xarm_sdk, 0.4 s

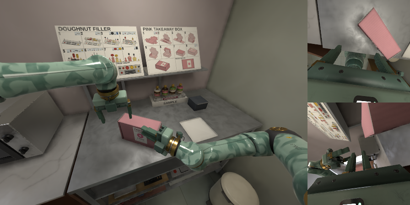R 441 -80 199, 77 64 -2, -7 5 -100, 18. L 504 22 250, 8 -1 -100, -6 -100 0, 100. Base. Head -18 35. Camera 148 -27 556, 78 -25 -57, -31 -95 0
right.set_servo_cartesian([440.6, -80.4, 198.8, -91.2, 4.5, -50.5])
right.set_gripper_position(139)
left.set_servo_cartesian([504.0, 21.9, 250.0, 179.8, -4.7, -3.3])
left.set_gripper_position(774)
base.move(0.0, 0.0, 0.0)
head.move(-18.1, 35.1)

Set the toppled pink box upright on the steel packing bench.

right.set_servo_cartesian([436.1, -112.4, 195.8, -93.1, 8.0, -55.4])
right.set_gripper_position(0)
left.set_servo_cartesian([531.7, 36.7, 230.3, 164.5, -10.3, -0.9])
left.set_gripper_position(234)
base.move(-0.1, 0.0, 0.0)
